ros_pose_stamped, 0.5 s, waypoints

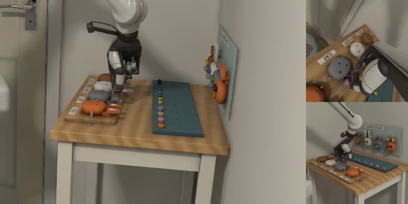R 516 -113 31, 2 -14 -99, 22 97 -13, 8, tips 24 45 155, 26 86 156, 9 63 91, -14 59 82, -31 58 74. Base. Camera -30 -1591 460, 40 87 -28, 92 -39 8
pose: {position: {x: 0.5156, y: -0.1134, z: 0.0313}, orientation: {x: 0.109, y: 0.991, z: -0.070, w: 0.018}}
gripper: {position: 0.0080}
thumb: {thumb_x: 0.0242, thumb_y: 0.0448, thumb_z: 0.1546}
index: {index_x: 0.0258, index_y: 0.0856, index_z: 0.1561}
middle: {middle_x: 0.0093, middle_y: 0.0625, middle_z: 0.0913}
ring: {ring_x: -0.0143, ring_y: 0.0593, ring_z: 0.0821}
little: {little_x: -0.0307, little_y: 0.0584, little_z: 0.0740}
base: {forward: 0.0000, left: 0.0000, turn_left: 0.000}

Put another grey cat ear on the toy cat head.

pose: {position: {x: 0.5153, y: -0.1127, z: 0.0205}, orientation: {x: 0.109, y: 0.991, z: -0.071, w: 0.018}}
gripper: {position: 0.0000}
thumb: {thumb_x: 0.0262, thumb_y: 0.0498, thumb_z: 0.1526}
index: {index_x: 0.0258, index_y: 0.0826, index_z: 0.1561}
middle: {middle_x: 0.0092, middle_y: 0.0626, middle_z: 0.0912}
ring: {ring_x: -0.0146, ring_y: 0.0596, ring_z: 0.0821}
little: {little_x: -0.0296, little_y: 0.0575, little_z: 0.0748}
base: {forward: 0.0004, left: 0.0003, turn_left: 0.000}
